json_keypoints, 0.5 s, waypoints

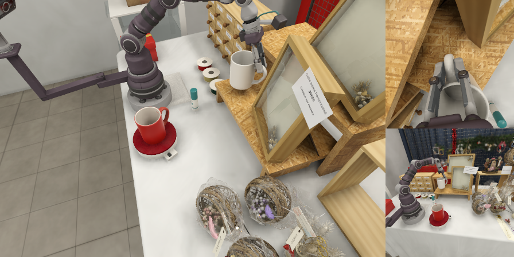R 213 337 203, 29 24 -93, 64 -76 0, 14. Camera 686 15 588, -63 13 -77, 29 95 -8
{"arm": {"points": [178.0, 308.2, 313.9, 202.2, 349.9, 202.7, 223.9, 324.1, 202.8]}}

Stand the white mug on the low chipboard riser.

{"arm": {"points": [177.7, 304.9, 285.2, 205.1, 342.6, 174.1, 218.0, 327.3, 173.9]}}
